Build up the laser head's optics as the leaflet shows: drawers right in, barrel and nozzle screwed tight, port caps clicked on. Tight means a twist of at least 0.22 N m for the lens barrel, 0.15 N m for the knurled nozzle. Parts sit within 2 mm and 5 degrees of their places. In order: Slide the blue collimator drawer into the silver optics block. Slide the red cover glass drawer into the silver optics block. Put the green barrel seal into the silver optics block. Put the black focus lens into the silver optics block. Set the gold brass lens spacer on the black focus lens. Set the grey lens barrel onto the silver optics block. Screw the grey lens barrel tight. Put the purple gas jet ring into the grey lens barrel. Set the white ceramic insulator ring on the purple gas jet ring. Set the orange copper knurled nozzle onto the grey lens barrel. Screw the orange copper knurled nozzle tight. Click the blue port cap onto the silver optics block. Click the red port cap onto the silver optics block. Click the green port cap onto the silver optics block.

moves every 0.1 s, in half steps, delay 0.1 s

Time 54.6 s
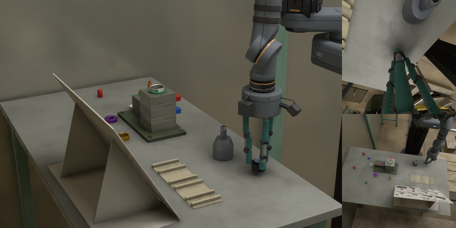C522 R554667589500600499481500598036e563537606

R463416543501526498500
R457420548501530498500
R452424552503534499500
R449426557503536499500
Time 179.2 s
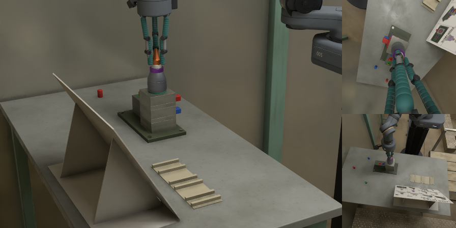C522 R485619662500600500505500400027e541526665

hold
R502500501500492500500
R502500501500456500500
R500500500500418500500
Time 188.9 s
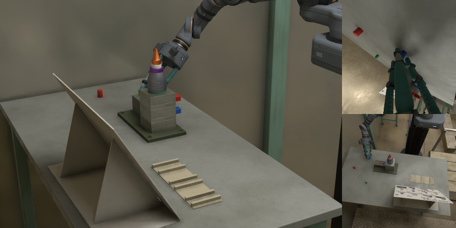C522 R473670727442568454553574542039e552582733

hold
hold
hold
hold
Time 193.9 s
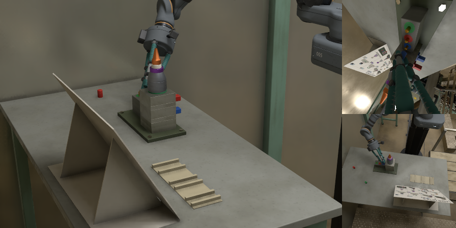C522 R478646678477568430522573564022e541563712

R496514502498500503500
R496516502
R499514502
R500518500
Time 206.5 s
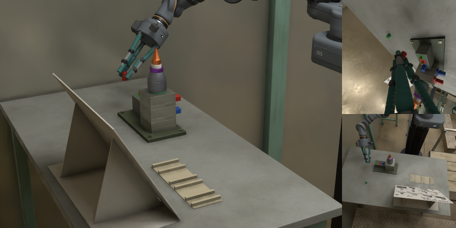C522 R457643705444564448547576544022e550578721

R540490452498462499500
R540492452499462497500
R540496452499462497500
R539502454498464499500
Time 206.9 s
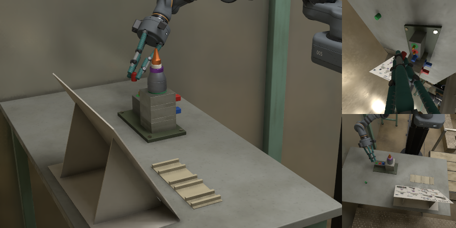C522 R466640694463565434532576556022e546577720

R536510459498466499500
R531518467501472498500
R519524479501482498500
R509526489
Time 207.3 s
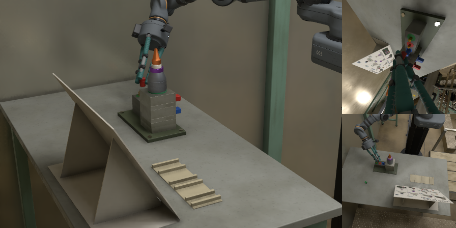C522 R473643686479565427519576562022e542579717

R504518498e498518499
Re502516501
hold
hold
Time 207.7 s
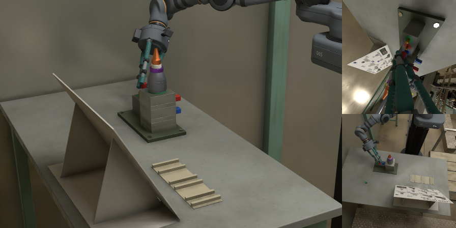C522 R474646686480565427518576562022e541583717

hold
hold
hold
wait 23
R500508500499500502500
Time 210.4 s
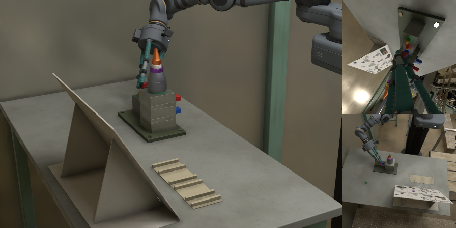C522 R474646686480565427518576562022e541583717

R498518499
R497518501
R497516501
R500518500
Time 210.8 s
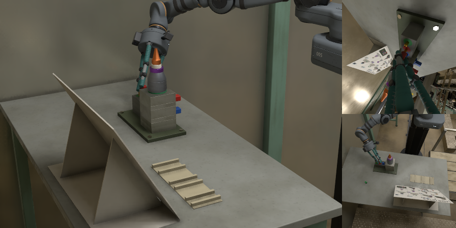C522 R474649686480564426517577562022e541585717

R502520501
R501520498
R500516500
R500512500
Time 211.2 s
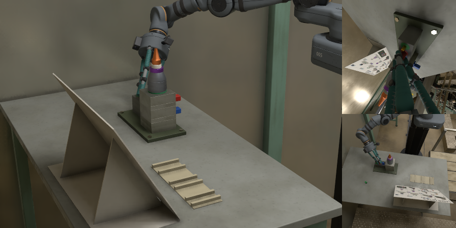C522 R474653686479564426517577561022e540588716

R500516500
hold
R501512498
R501504498
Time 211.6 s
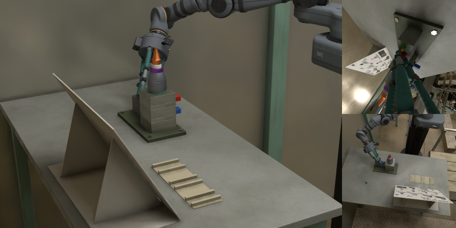C522 R474653686479564426517577561022e540589716

R501496498
hold
hold
hold
hold
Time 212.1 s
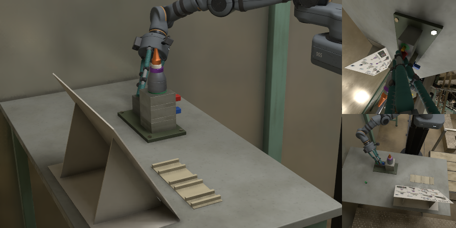C522 R474653686479564426517576562022e540588716

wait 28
R501494498500500500510
R501494498500500500508
R502496501
R502504504
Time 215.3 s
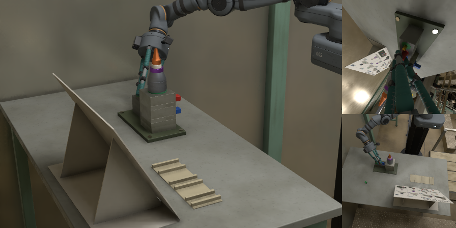C522 R473652685479564426517577562028e540587716

hold
R502492508
R505476518
R505466525500502500500
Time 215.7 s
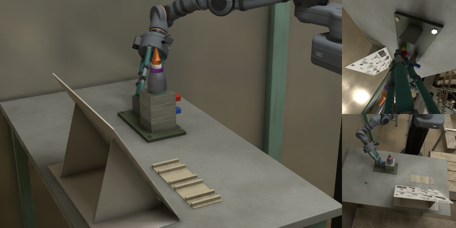C522 R474652686479565426517576562030e540587717

R499464528500506500500
R483470522500516500500
R468482513500528500500
R460492507500534500500
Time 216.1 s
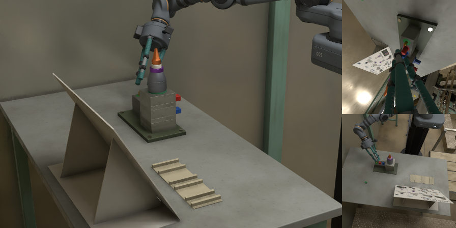C522 R473644691475565428521576561030e543582719

R455500504500538500500
R450506501500540500500e523494486
R446510498500540500500e519502479
R447512497499540502500
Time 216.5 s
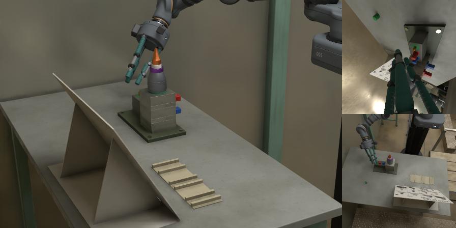C522 R463644692457565437537576553030e547578718

R447514497501540503500
R447518497502540501500
R446520496502540501500
R444522495502540501500
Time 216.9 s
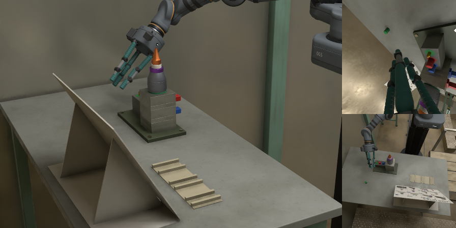C522 R451647691440564452551576540030e549579712

R442524493502540501500
R441526492502540501500
R439530491502540501500
R434538491502540501500
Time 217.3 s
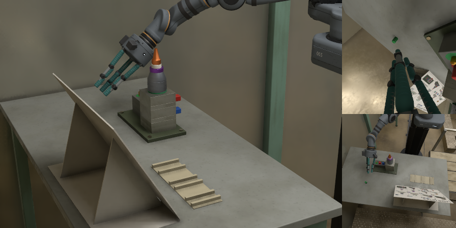C522 R439652690429564471560577523030e545580703

R432544491502536501500
R443542492502526501500
R460536495502516501500
R479522499
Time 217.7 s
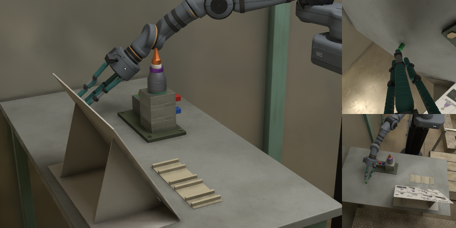C522 R425660688424564489564576508030e534585692

hold
hold
R500500500
R498502499501500498508
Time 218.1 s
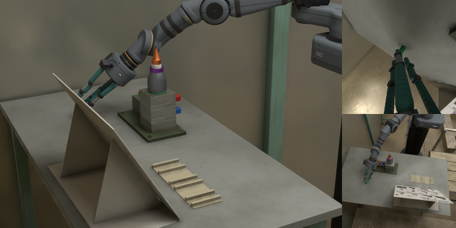C522 R423663688424564492564577506030e531588690

R494506501
R488512500
R483520501
R479524499
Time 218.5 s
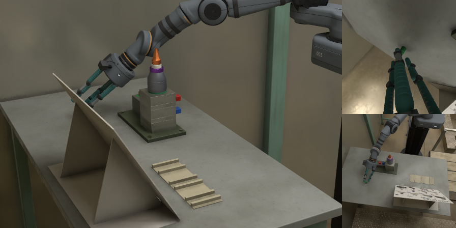C522 R421664688424565492564576506038e529589689

R479524499
R481520500
R488512500
hold
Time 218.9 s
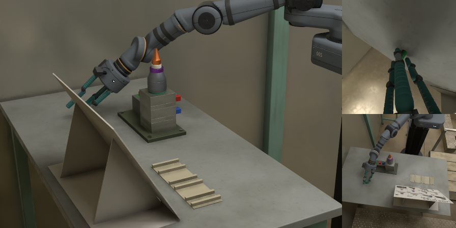C522 R417669688424565492564576507038e525595685

hold
R502500501
hold
R500502500502500501462
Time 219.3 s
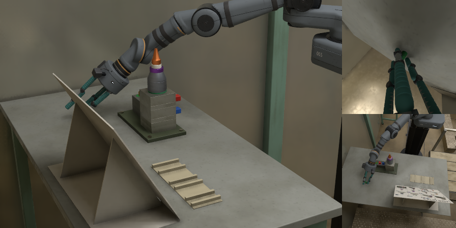C522 R417670688424565492564576507038e525596685

R500502500
hold
hold
hold
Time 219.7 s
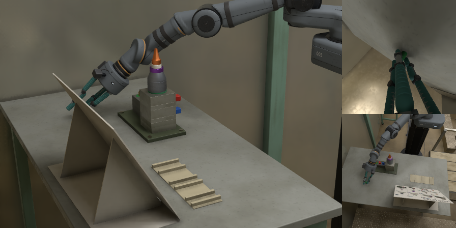C522 R417670688424564493564577507029e525596685

hold
hold
hold
hold
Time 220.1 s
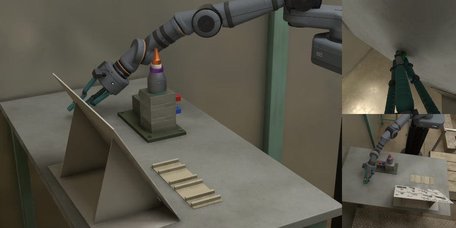C522 R417670688424564493564577507022e525596685

R500488500
R502472501
R515454503498492499500
R536442504498480499500
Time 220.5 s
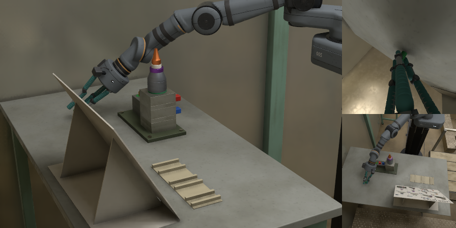C522 R417667688424564493564577507022e526593685

R553440506498470499500
R562444504498462499500
R563452503498460499500
R564460504498460499500
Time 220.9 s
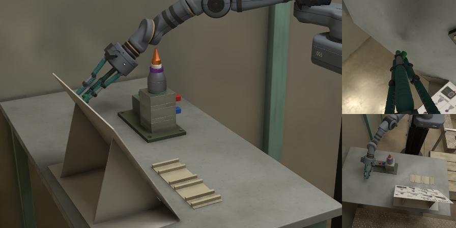C522 R427655689427564479561576519022e534583697

R563466505497460498500
R565468506497460498500
R565470506498460499500
R566476505498460499500
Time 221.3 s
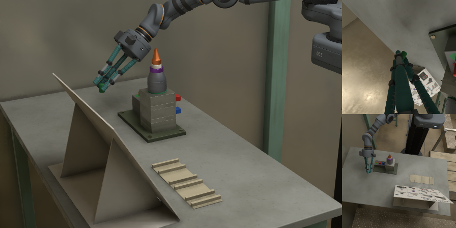C522 R441646690436565459554576536022e542578707

R567478508498462499500
R565480506498462499500
R567486508498460499500
R565492506498460499500
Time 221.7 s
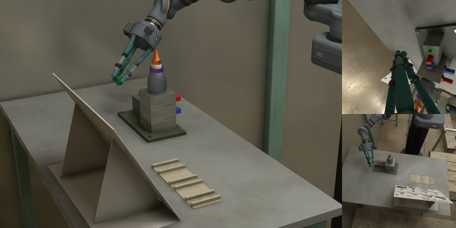C522 R455642691450564443542576549022e545576715

R559502505499464497500
R553512503499470497500
R537522502498480499500
R518528502500488500500
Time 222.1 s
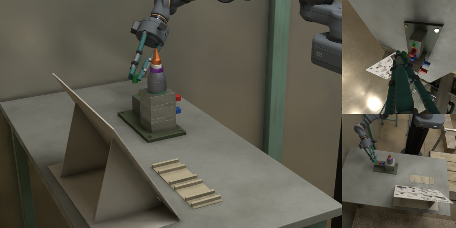C522 R466641693465565432530576558022e544578720

R506524499
hold
hold
R502498501
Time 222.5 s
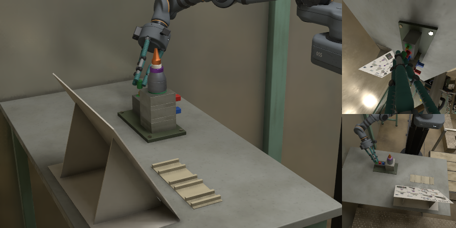C522 R470646693470565430525576559022e543581720

hold
hold
hold
hold
hold
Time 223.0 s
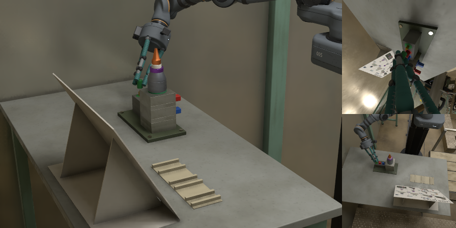C522 R470646693470565430525576560022e543581720

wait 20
R500502500
R499510502
R498516503
R497516501
R498516499
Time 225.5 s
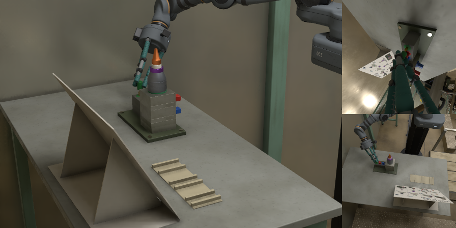C522 R470648693470565430525576559022e542583720

R500518500
R500520500
R500520500
R500514500503500499500
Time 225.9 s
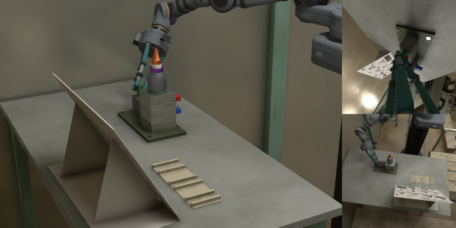C522 R470651693470565430525576559022e542586719

R500512500503500499500
R500516500
hold
R500512500
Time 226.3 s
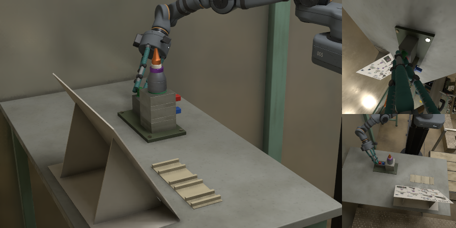C522 R470653693469565430525576560022e542587719

R500504500
R500496500e504500501
Re503500499
hold
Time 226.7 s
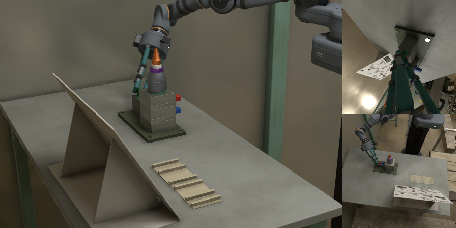C522 R470653693470565431525576560022e542586719

R500494500
hold
hold
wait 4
R500494500500500500510
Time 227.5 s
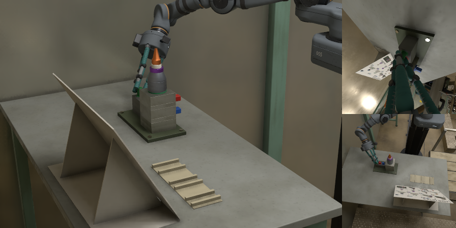C522 R470653693470566431525576560022e542586719

R500494500500500500508
hold
hold
R502504501498500499500
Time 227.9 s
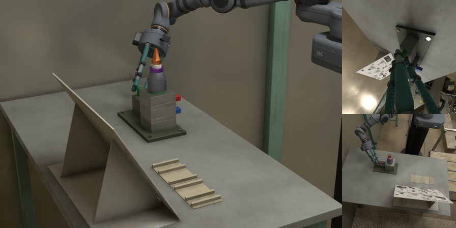C522 R470651693470565431525576560030e542585719

R504496505
R507486512
R510472518
R511464524
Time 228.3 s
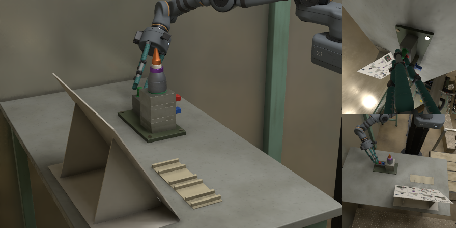C522 R470649695470565430526576560030e542585720

R509468523
R509478515
R505488508
hold
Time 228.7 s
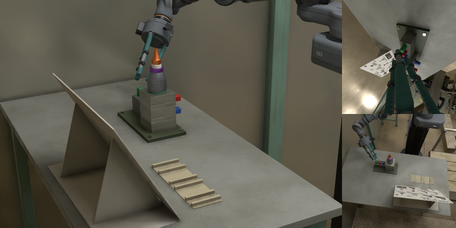C522 R472644699470565430526576560030e544580723

hold
hold
R503486507500500500540
R506468513500500500540
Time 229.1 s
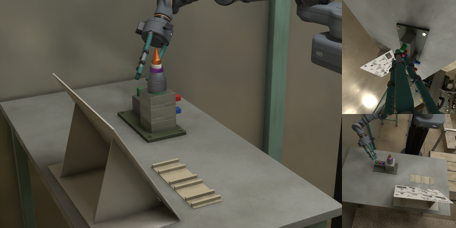C522 R472643699470565430526576560030e544580723

R508446517500500500540
R508428517500500500540
R506420513500500500540e508458505
R505420508500498500540e506466502
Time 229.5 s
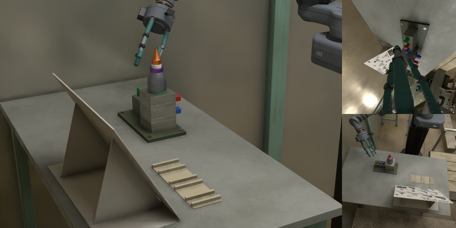C522 R474630703470565431526576560059e546573725

R503438502500498500536
R502458501
R500480500498500499500
hold
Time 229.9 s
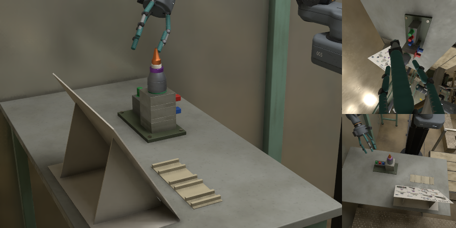C522 R474618704470566431525576560090e547566725

hold
hold
hold
hold
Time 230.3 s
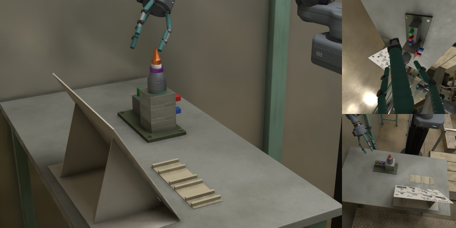C522 R474617704470565430526576560100e547566725

hold
hold
hold
hold
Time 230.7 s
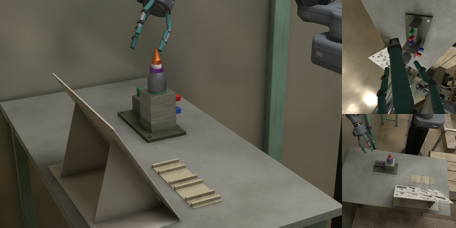C522 R474617704470565430526576560100e547566725

hold
hold
hold
hold
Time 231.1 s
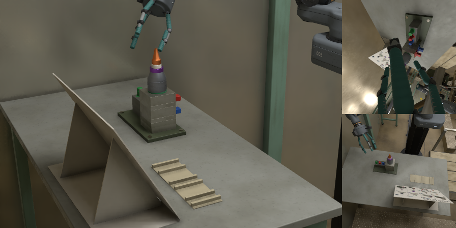C522 R474617704470565430526576560100e547566725

done
